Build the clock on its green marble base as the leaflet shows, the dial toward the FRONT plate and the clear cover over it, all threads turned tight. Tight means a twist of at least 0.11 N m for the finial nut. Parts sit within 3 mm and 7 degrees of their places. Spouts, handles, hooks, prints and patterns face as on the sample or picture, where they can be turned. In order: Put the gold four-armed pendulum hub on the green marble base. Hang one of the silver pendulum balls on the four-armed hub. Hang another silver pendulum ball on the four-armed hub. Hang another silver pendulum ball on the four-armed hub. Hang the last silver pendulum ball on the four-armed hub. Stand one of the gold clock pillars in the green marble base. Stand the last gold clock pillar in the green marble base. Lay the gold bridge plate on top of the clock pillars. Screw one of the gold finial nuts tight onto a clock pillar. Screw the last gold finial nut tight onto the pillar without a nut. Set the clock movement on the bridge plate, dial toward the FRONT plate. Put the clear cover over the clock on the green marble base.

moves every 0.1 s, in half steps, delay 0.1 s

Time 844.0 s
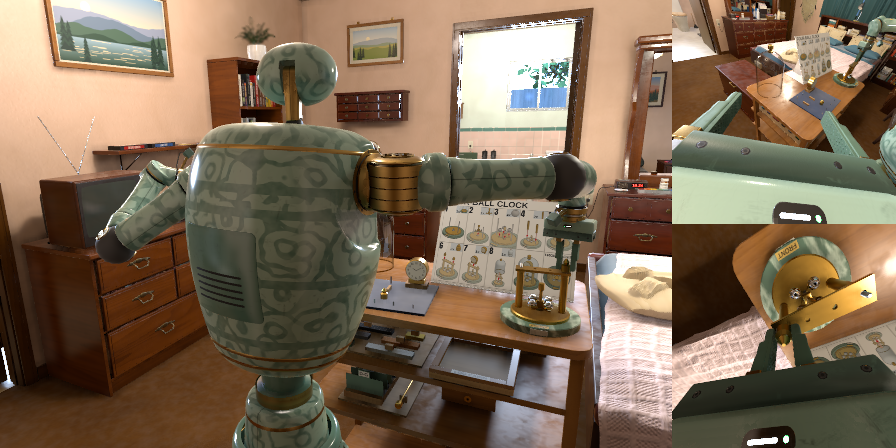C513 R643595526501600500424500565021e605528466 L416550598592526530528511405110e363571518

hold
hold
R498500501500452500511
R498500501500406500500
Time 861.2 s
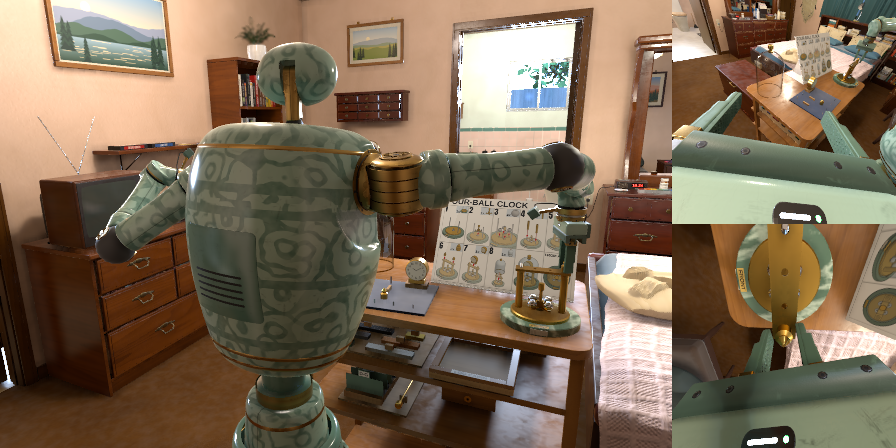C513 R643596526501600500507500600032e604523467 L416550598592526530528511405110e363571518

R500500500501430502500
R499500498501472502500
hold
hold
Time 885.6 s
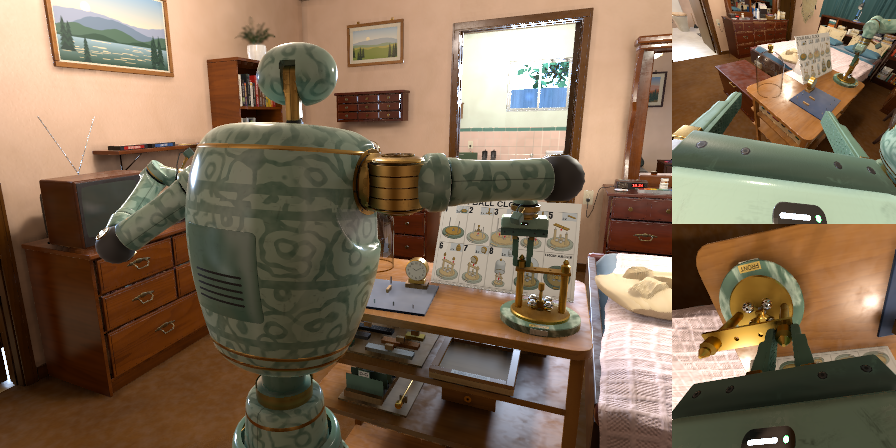C513 R619596537501600500404501529031e604529467 L416550598592526530528511405110e363571518

R499500498500382500500
R501500497500384500500e499484503
R502500499500384500500
R500498500500384500500
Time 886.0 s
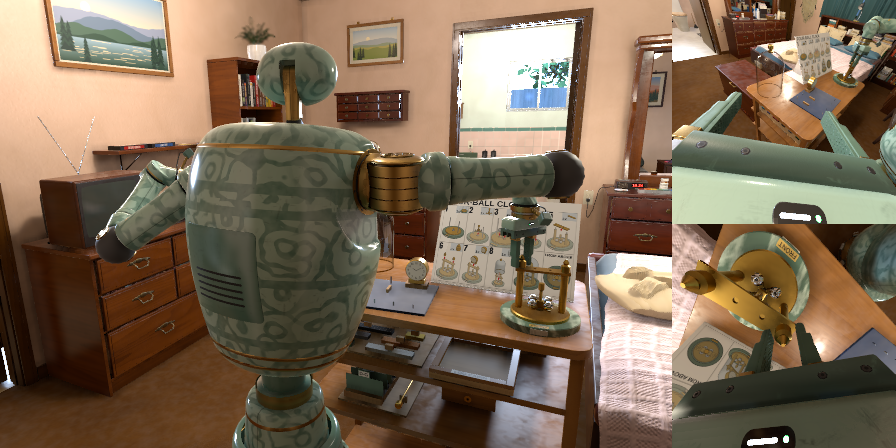C513 R619596537501600500414501449032e604526467 L416550598592526530528511405110e363571518

R500500500500384500500
R500498500500384500500
R499500498500384500500
R500498500500384500500
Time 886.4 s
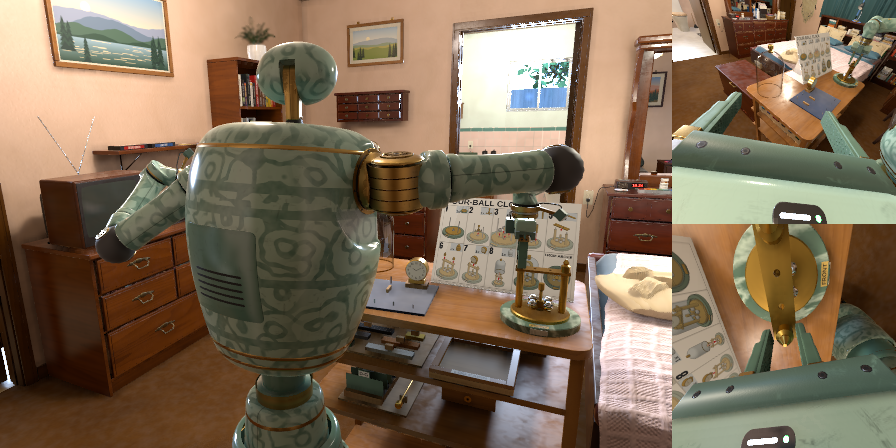C513 R619596537500600500480501402032e604524468 L416550598592526530528511405110e363571518

R500498500500384500500
R500500500500384500500
R499500498500384500500
R500498500500382500500
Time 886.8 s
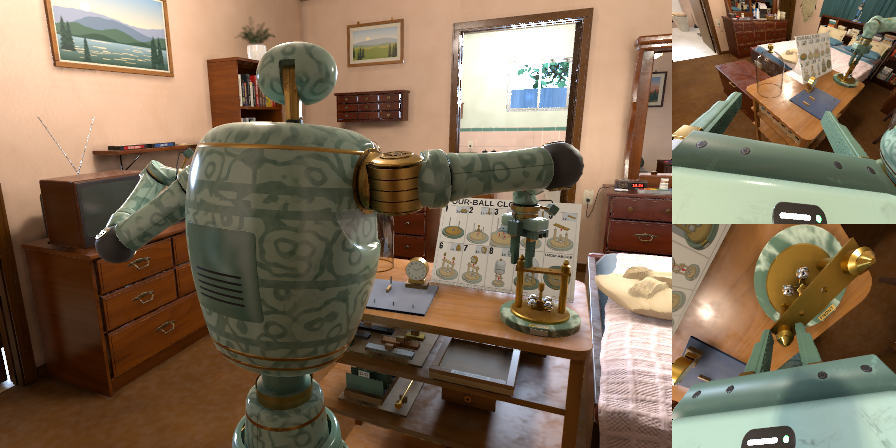C513 R619595537500600500559500419032e604523468 L416550598592526530528511405110e363571518

R500498500500382500500e498484504
R500500500500384500500
R499500498500384500500
R499498498500384500500
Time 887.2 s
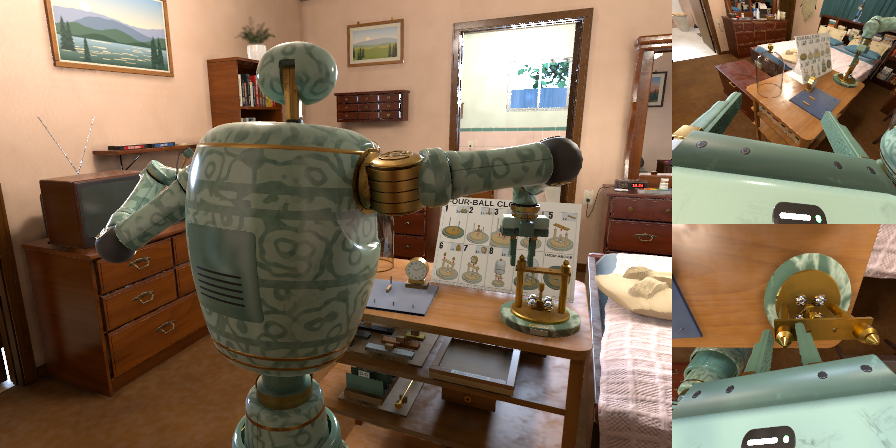C513 R619595537501600500599499490032e604521469 L416550598592526530528511405110e363571518

R499498498500384500500
R500500500500384500500
R500500500500384500500
R500498500500384500500
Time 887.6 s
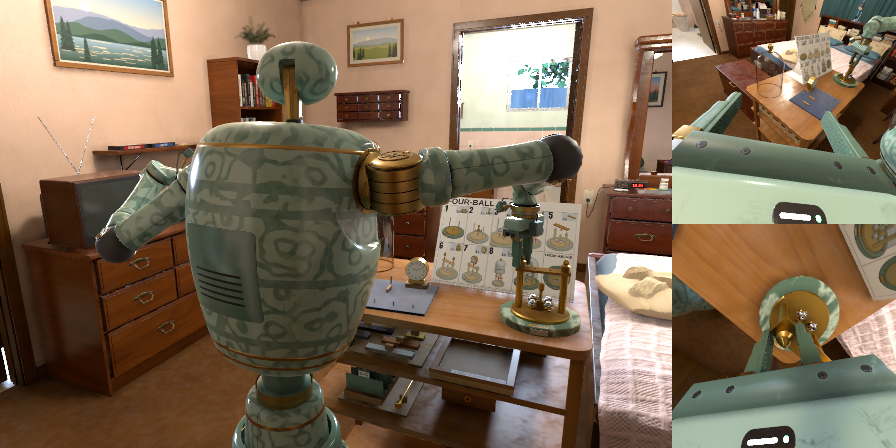C513 R619595537501600500575499566032e604520469 L416550598592526530528511405110e363571518

R500498500500384500500
R500500500500382500500
R500500500500384500500
R500500500500384500500
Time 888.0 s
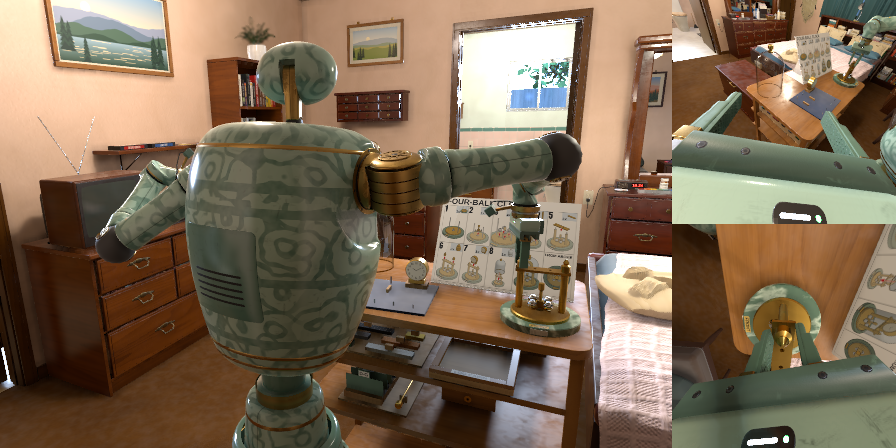C513 R619595537501600501501499600032e603519469 L416550598592526530528511405110e363571518

R499498498500390500500
R499498498500430500500
R500498500500472500500
hold
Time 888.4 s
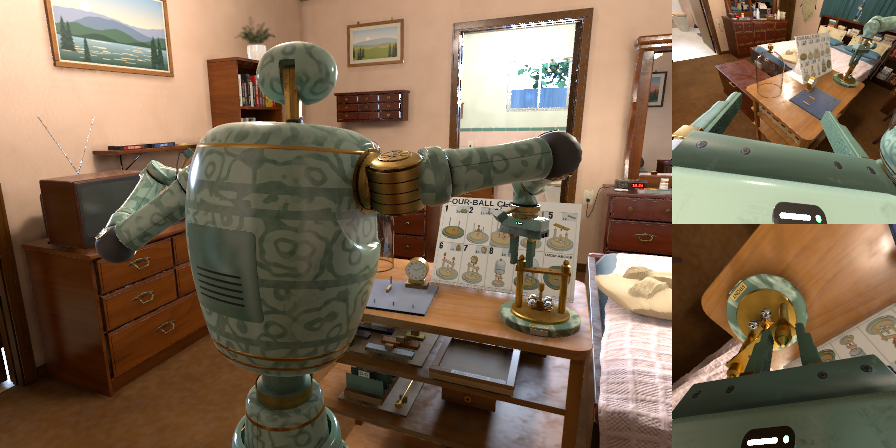C513 R619595537500600501436499577032e603518469 L416550598592526530528511405110e363571518

hold
R499500498500548500468
R499500498500594500500e500498500
R500500500500614500500
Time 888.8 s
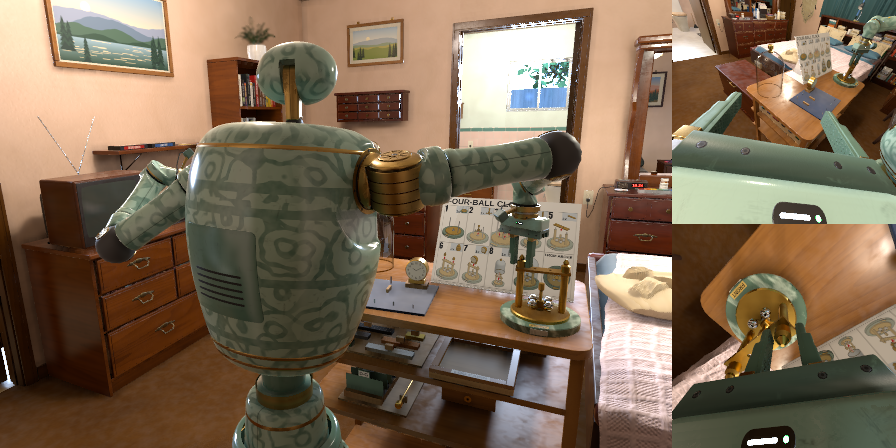C513 R619595537500600501443499582032e603518469 L416550598592526530528511405110e363571518

R498500501500616500500
R498500501500616500500
R498500501500616500500
R498500501500616500500
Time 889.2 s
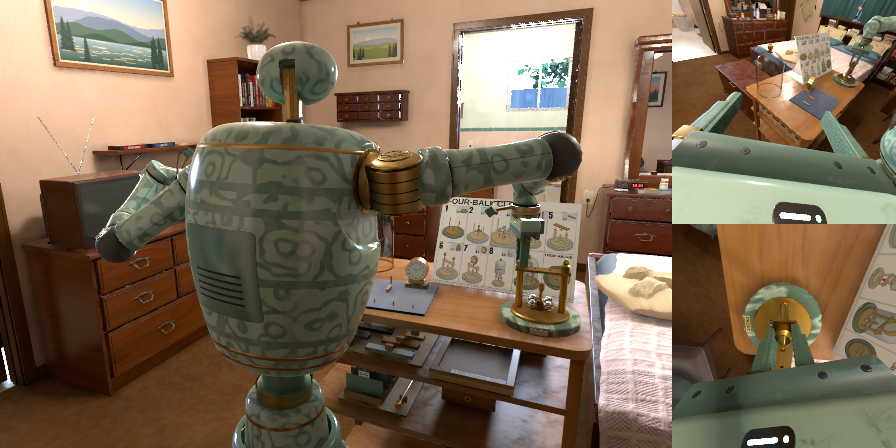C513 R620595537501600500522499598021e603519469 L416550598592526530528511405110e363571518

R498500501500616500500
R498500501500616500500
R499500503500618500500
R499500503500618500500
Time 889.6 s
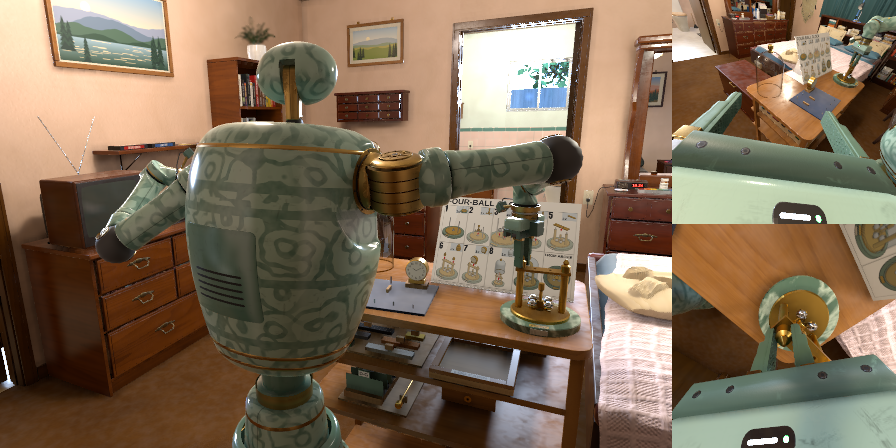C513 R619595537501600500587499550021e604520469 L416550598592526530528511405110e363571518

R499500503502616499500e501504502
R499500503502616499500
R499500503502616499500
R499500503502616499500
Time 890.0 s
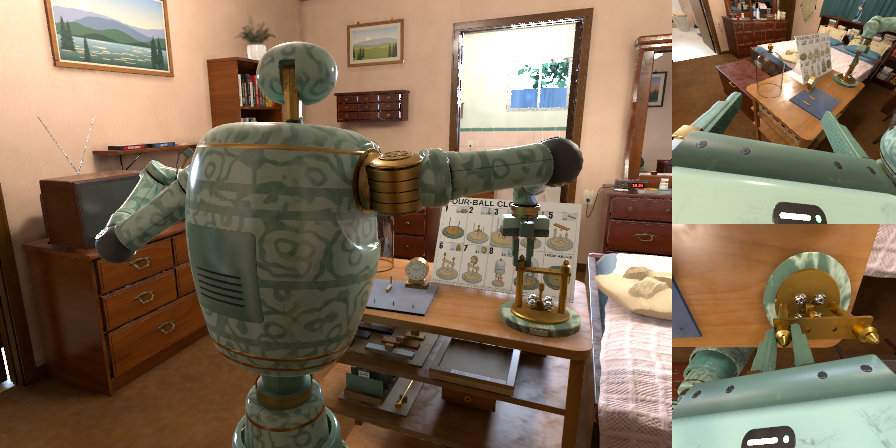C513 R619596537501600500595500469021e604521468 L416550598592526530528511405110e363571518

R499500503502616499500
R499500503502616499500
R499500503502616499500
R499500503502616499500
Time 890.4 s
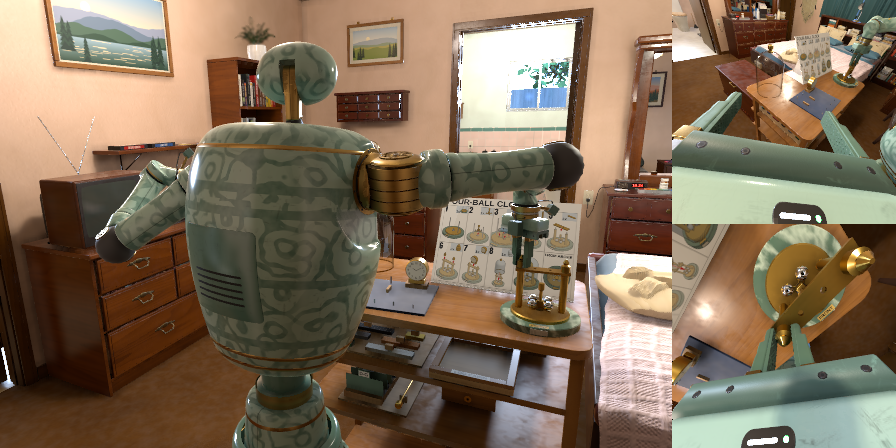C513 R619596537500600500541500409021e604523468 L416550598592526530528511405110e363571518

R499500503502616499500e500502500
R499500503500618500500
R499500503500618500500
R499500503502616499500
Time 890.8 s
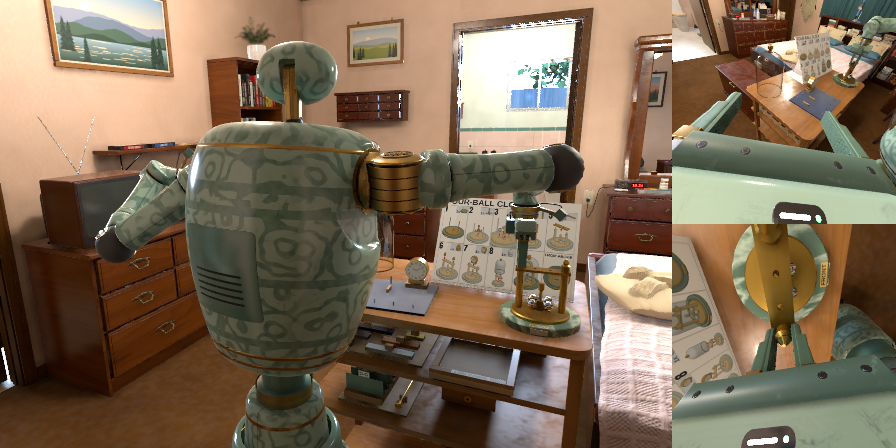C513 R619596537500600500460500408021e604524468 L416550598592526530528511405110e363571518

R499500503502616499500
R498500501500616500500
R498500501502610499500
R498500501502584499500
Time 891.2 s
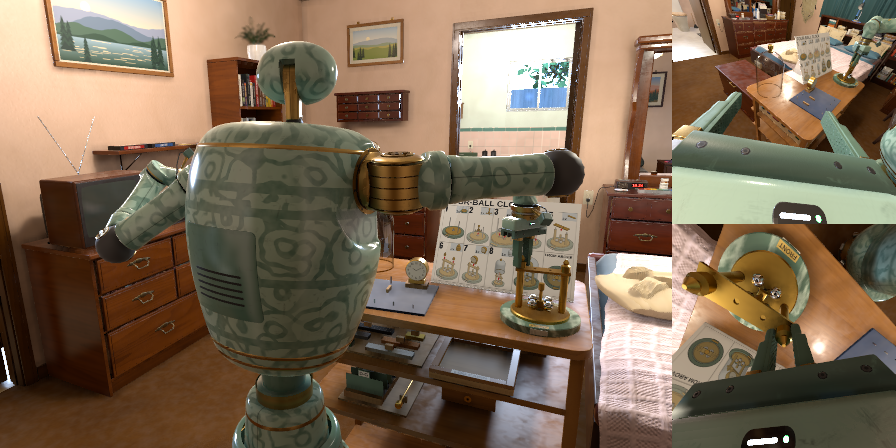C513 R619596537501600500405501468021e604527467 L416550598592526530528511405110e363571518

R498500501500558500500
R498500501500542500500
R498500501502538499500
R498500501502538499500
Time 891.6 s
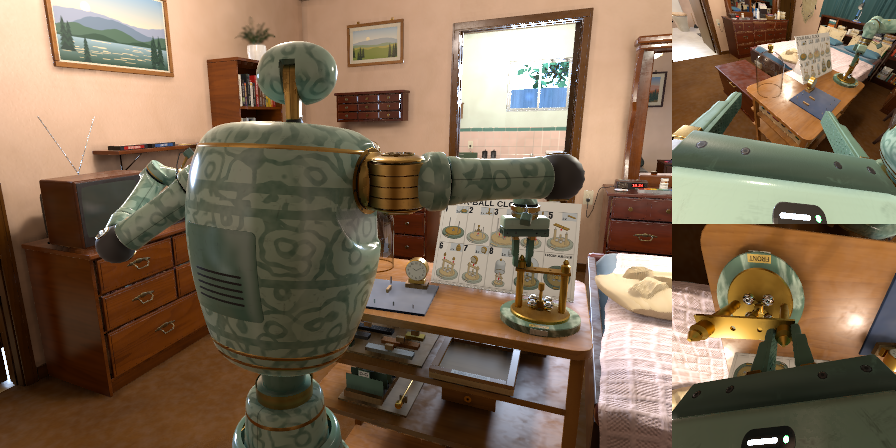C513 R619596537501600500402501519021e604528467 L416550598592526530528511405110e363571518

R498500501500536500500
R498500501500522500500
hold
hold
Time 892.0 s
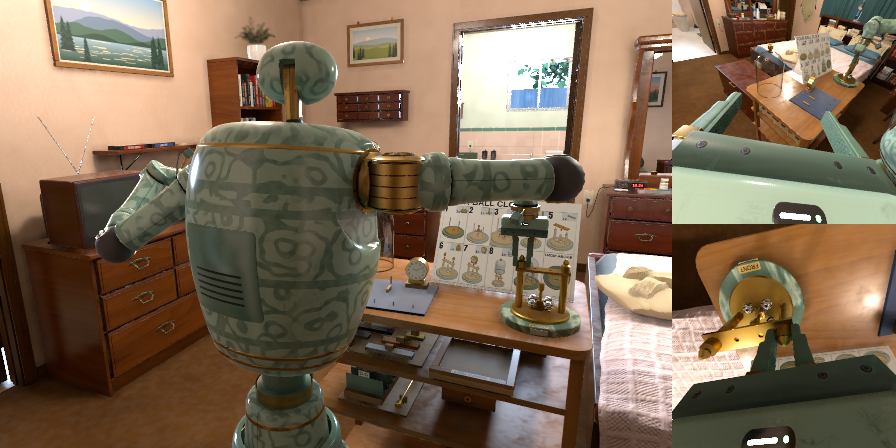C513 R619596537501600500408500538021e604529467 L416550598592526530528511405110e363571518

R500500500500500500500
hold
hold
hold
R500500500500500500500
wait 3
R500500500500492500511
R498500501500452500500
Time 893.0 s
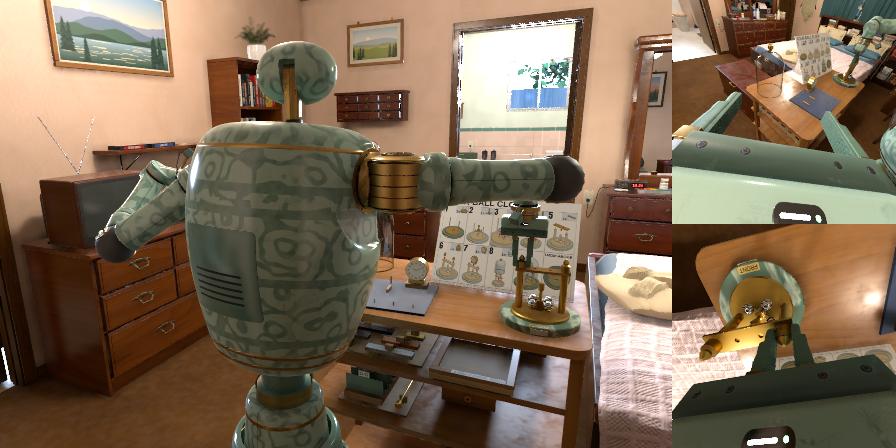C513 R619596537501600500408500539021e604529467 L416550598592526530528511405110e363571518

R498500501500410500500
R498500501500388500500
R498500501500384500500
R498500501500384500500
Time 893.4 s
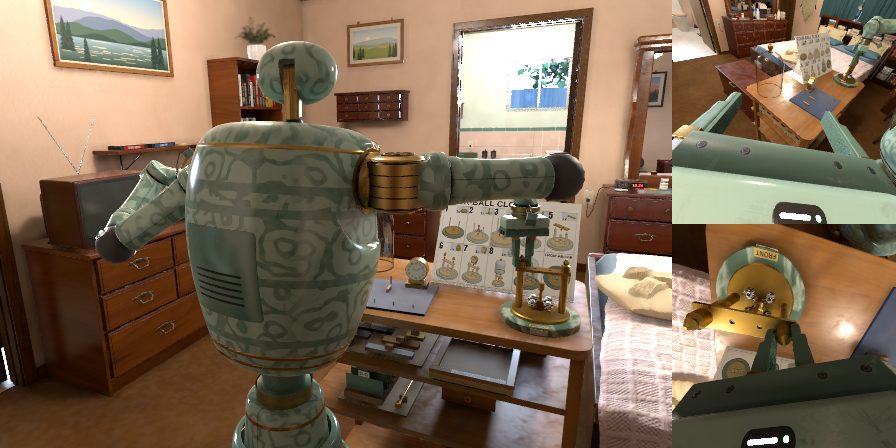C513 R619596537501600500401501488021e604528467 L416550598592526530528511405110e363571518

R500498500500384500500
R500498500500384500500
R500498500500384500500
R500500500500384500500
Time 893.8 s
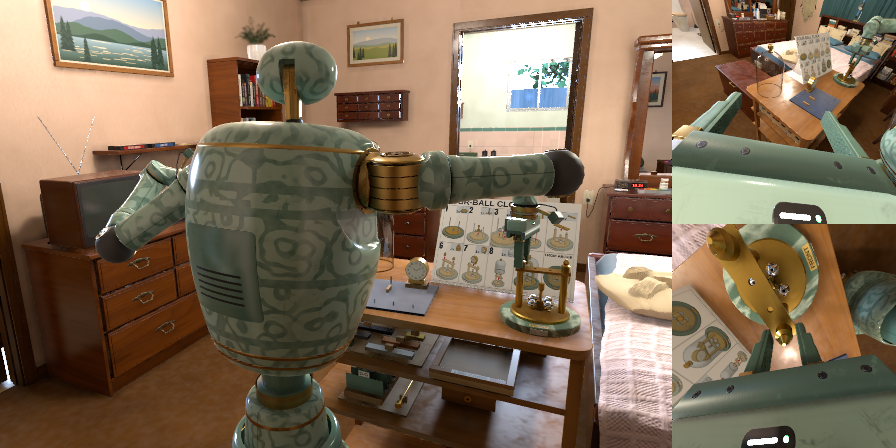C513 R619596537500600501442501418032e604526467 L416550598592526530528511405110e363571518

R500500500500384500500e498484501
R500498500500384500500
R500498500500384500500
R500500500500384500500
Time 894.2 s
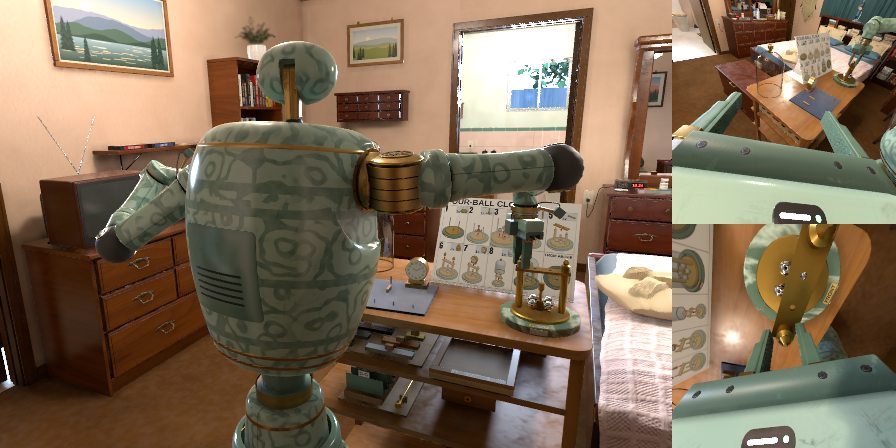C513 R619596537500600500531500405032e604523468 L416550598592526530528511405110e363571518

R499500498500384500500
R499498498500384500500
R500498500500382500500
R500498500500384500500
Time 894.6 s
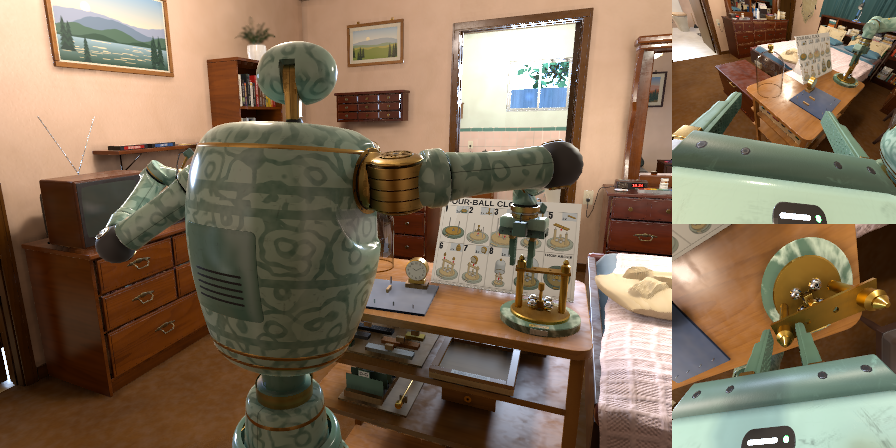C513 R619596537500600500586500450032e604522468 L416550598592526530528511405110e363571518

R500500500500384500500
R499500498500384500500
R500500500500384500500
R500498500500384500500
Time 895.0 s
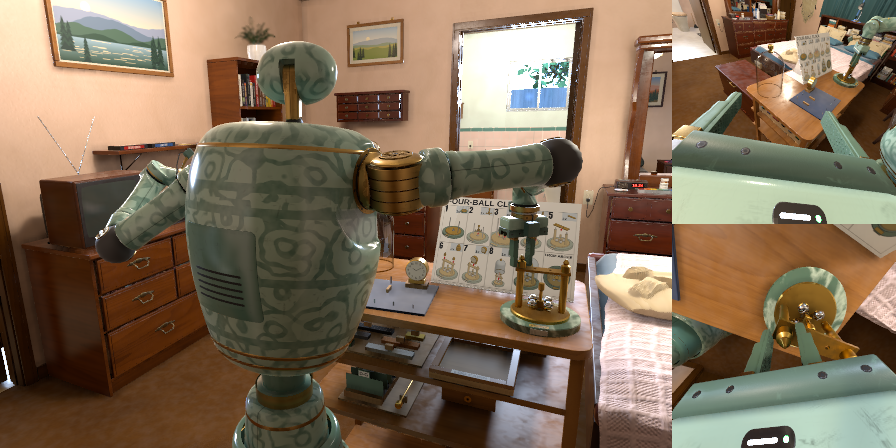C513 R619596537501600500595499531032e604521469 L416550598592526530528511405110e363571518

R500498500500384500500
R499500498500384500500
R499500498500384500500e499488505
R500498500500384500500
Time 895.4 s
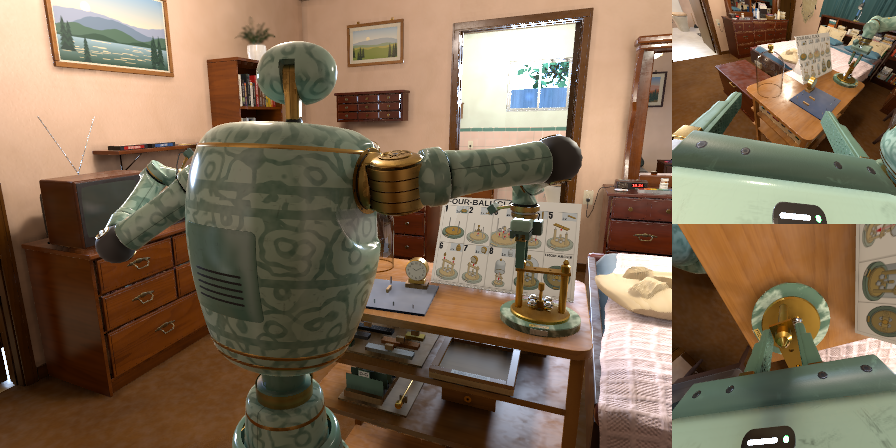C513 R619596537501600501542499591032e604520469 L416550598592526530528511405110e363571518

R500498500500384500500
R500500500500384500500
R500500500500390500500
R500498500500430500500
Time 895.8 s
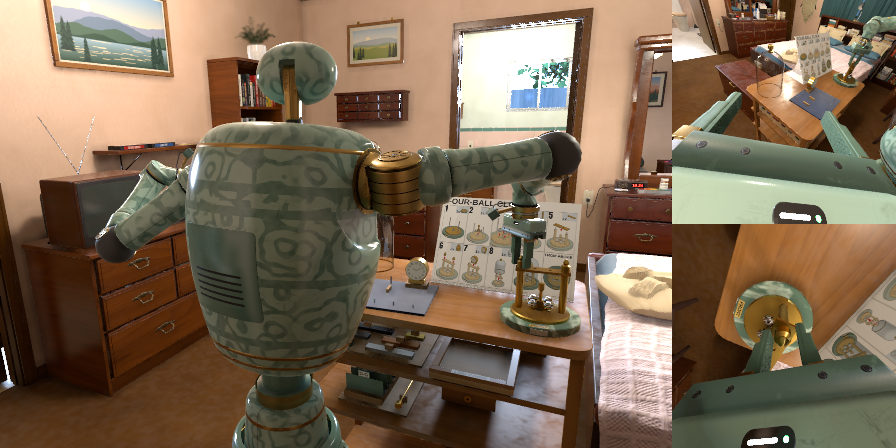C513 R619596537501600501461499592032e603518469 L416550598592526530528511405110e363571518

R499498498500472500500
hold
hold
R500500500500548500468
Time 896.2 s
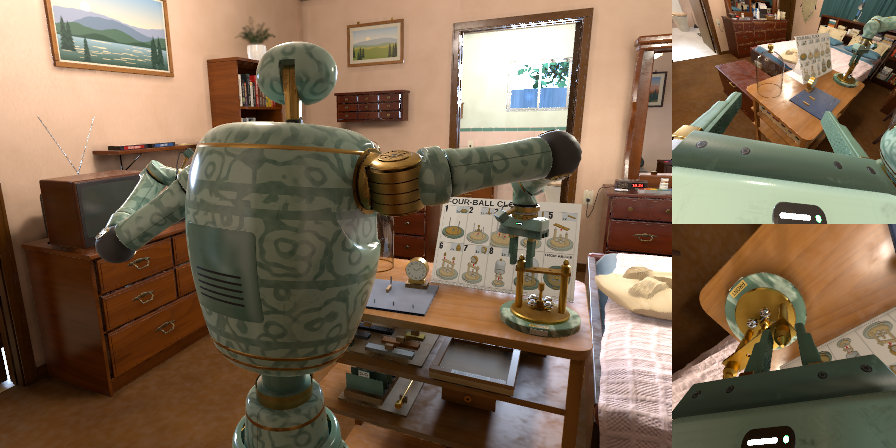C513 R619596537501600501434500575032e603518469 L416550598592526530528511405110e363571518

R500500500500594500500
R498500501500614500500
R498500501500616500500
R498500501500618500500
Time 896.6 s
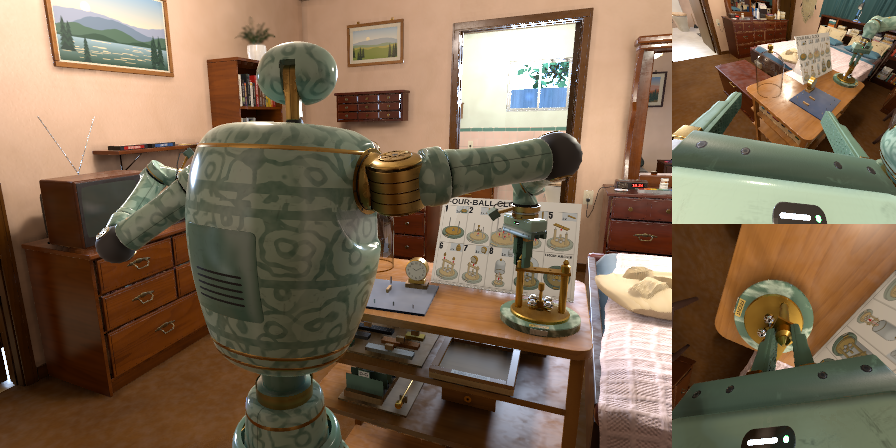C513 R620596537501600501480500598020e603519469 L417550598592526530528511405110e363571518

R497500502501618502500
R497500502501618502500
R497500502501618502500e500502500
R497500502501618502500
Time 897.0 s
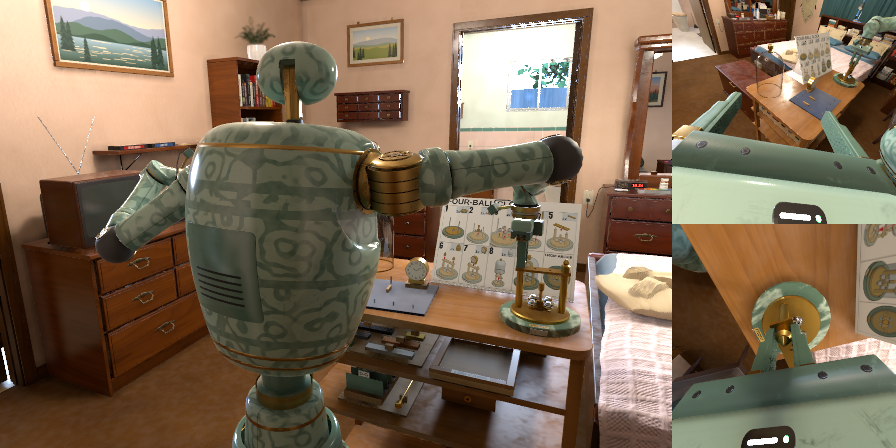C513 R619596537501600500559499581020e604520469 L416550598592526530528511405110e363571518

R498500504500616500500
R498500504502616499500
R498500504502618499500
R498500504502618499500
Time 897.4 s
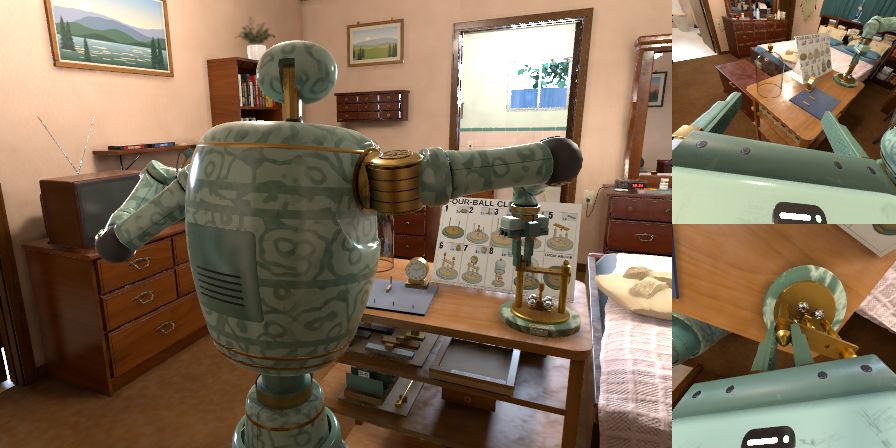C513 R619596537501600500599499511020e604521469 L416550598592526530528511405110e363571518

R499500503502618499500
R499500503502618499500
R499500503502616499500
R499500503502618499500e501504497
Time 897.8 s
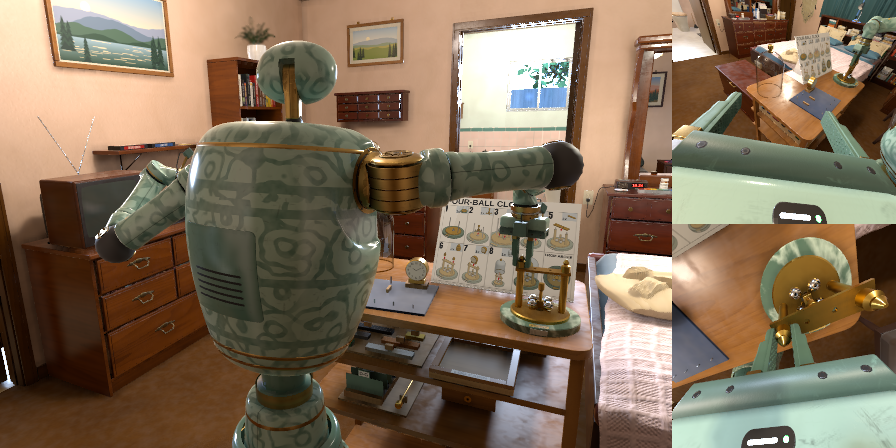C513 R619596537500600500575500434020e604523468 L416550598592526530528511405110e363571518

R499500503502618499500
R499500503502616499500
R499500503502618499500
R499500503502618499500
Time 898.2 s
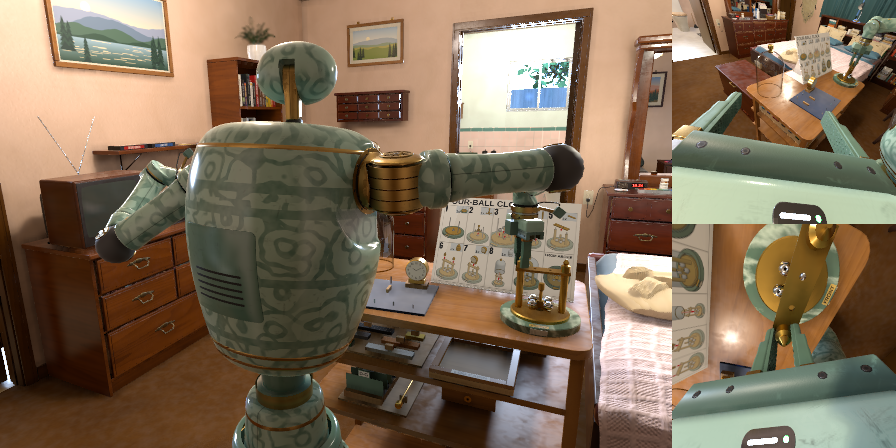C513 R619596537501600500502500400020e604524468 L416550598592526530528511405110e363571518

R499500503502616499500
R499500503502616499500
R499500503503618501500
R499500503503618501500e501506497
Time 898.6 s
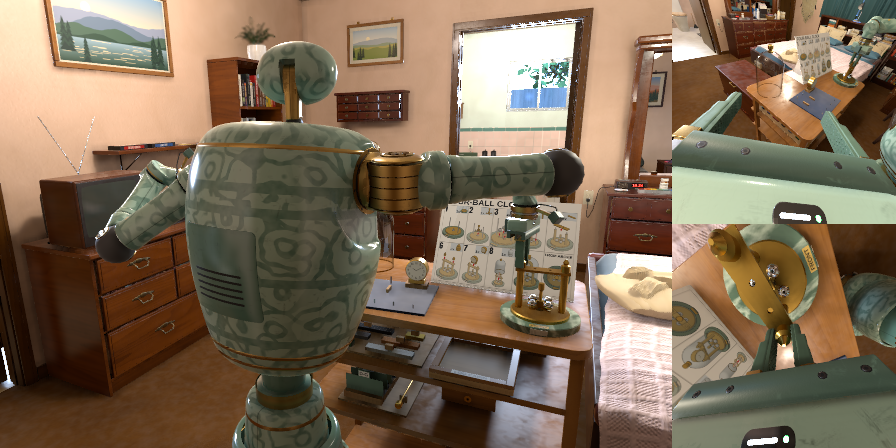C513 R619596537501600500427500431020e604527467 L416550598592526530528511405110e363571518

R498500501502612499500
R498500501500588500500
R498500501500558500500
R498500501500542500500
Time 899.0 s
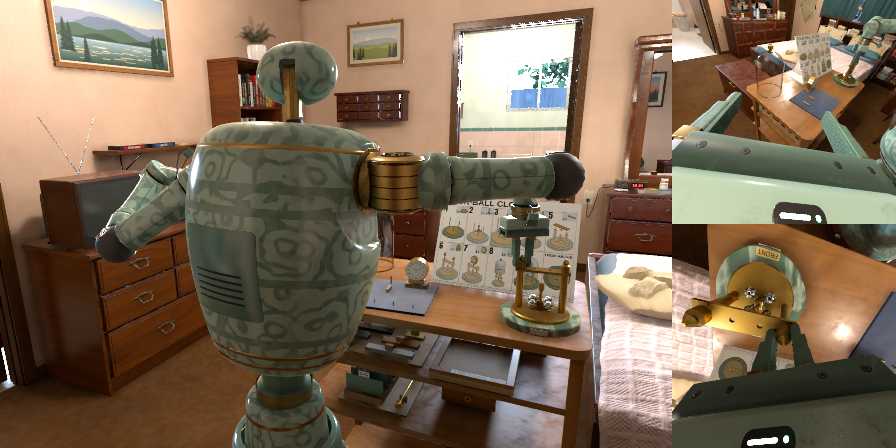C513 R619596537501600500400501500020e604528467 L416550598592526530528511405110e363571518

R498500501500540500500
R498500501500540500500
R498500501500536500500
R498500501500522500500
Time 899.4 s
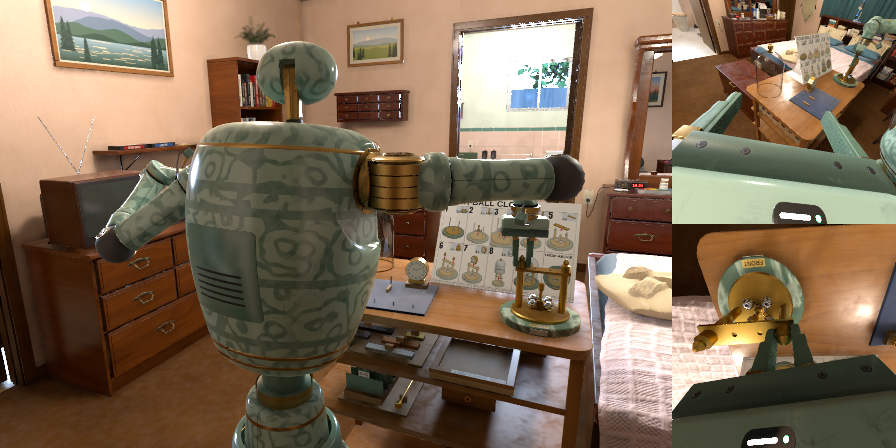C513 R619596537500600500404500529020e604529467 L416550598592526530528511405110e363571518

hold
R498500501500502500500
hold
R498500501500492500512
